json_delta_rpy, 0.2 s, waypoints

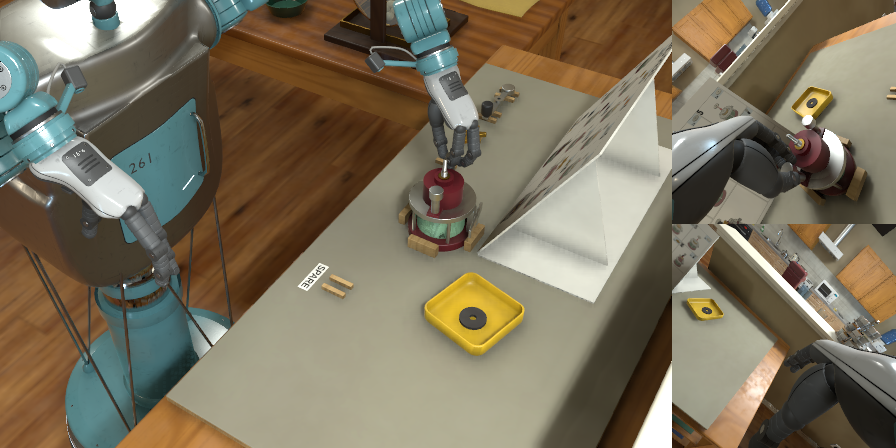R 432 -305 316, 0 0 -100, 100 0 0, 96, tips 15 -12 123, 21 106 124, 4 106 125. L 558 231 135, 0 1 -100, -93 38 0, 12, tips 15 -32 124, 23 -56 125, 6 -61 125. Base. Camera 993 -702 944, -42 60 -68, 83 55 -3

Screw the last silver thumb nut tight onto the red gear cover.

{"right": {"position": {"x": 0.9, "y": -0.8, "z": -0.1}, "rotation": {"roll": 0.0, "pitch": 0.1, "yaw": 0.0}, "thumb": {"thumb_x": -0.1, "thumb_y": 0.0, "thumb_z": 0.0}}, "left": {"position": {"x": 0.9, "y": -1.0, "z": -1.0}, "rotation": {"roll": -0.8, "pitch": -0.3, "yaw": -22.0}, "grip": 0.00, "thumb": {"thumb_x": 1.7, "thumb_y": -19.2, "thumb_z": -6.1}, "index": {"index_x": -1.7, "index_y": 7.4, "index_z": -3.2}, "middle": {"middle_x": -0.1, "middle_y": 9.2, "middle_z": -3.8}}, "base": {"forward": -0.2, "left": 0.3, "turn_left": 0.0}}
